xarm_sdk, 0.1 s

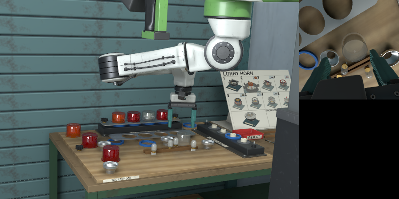R 663 -53 93, 0 0 -100, -37 -93 0, 80. Base. Camera -745 737 511, 89 -41 -20, -41 -91 5
arm.set_servo_cartesian([663.2, -52.9, 93.5, 179.8, 0.1, -21.8])
arm.set_gripper_position(720)
base.move(0.0, 0.0, 0.0)

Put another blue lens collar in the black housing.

arm.set_servo_cartesian([679.6, -2.4, 93.2, 180.2, -0.2, -27.3])
base.move(0.2, 0.1, 0.0)
